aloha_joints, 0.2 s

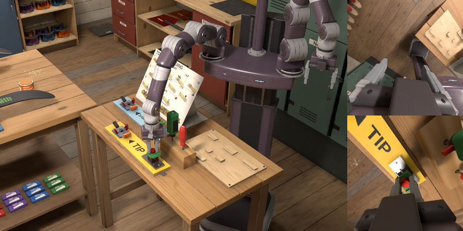R joints 14 67 14 71 0 28 133, 515 -303 79, 0 0 -100, -54 84 0, 24. L joints 38 -7 3 132 0 52 -37, 248 334 429, 0 0 -100, 0 -100 0, 94. Torso joints 899. Base. Camera 2002 431 1346, -77 -33 -55, -39 92 0
[0.655, -0.127, 0.046, 2.312, -0.006, 0.911, -0.651, 1.00, 0.247, 1.169, 0.246, 1.231, 0.005, 0.496, 2.318, 0.25, 0.899, 0.000, 0.000, 0.000]

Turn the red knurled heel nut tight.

[0.654, -0.127, 0.046, 2.312, -0.006, 0.912, -0.650, 1.00, 0.247, 1.169, 0.248, 1.224, 0.005, 0.500, 2.746, 0.15, 0.899, 0.000, 0.000, 0.000]
